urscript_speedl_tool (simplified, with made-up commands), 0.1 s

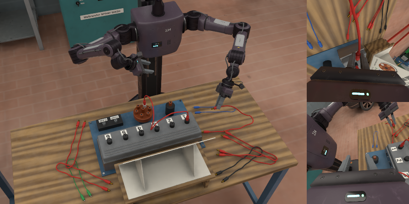R -10 1226 1301, 71 57 41, 32 25 -91, 46. L 369 1399 1177, -32 81 -49, 14 -47 -87, 14. Base. Camera 1590, 1 76 65, 100 -1 0

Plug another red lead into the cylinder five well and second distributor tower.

right: speedl(in_tool([0.236, -0.098, 0.035, -0.06, -0.48, 0.34]), a=5)
right: rq_move(149)
left: speedl(in_tool([-0.004, 0.177, -0.159, -0.16, 0.06, 1.32]), a=5)
left: rq_move(255)
set_base([0.000, 0.000, 0.00])
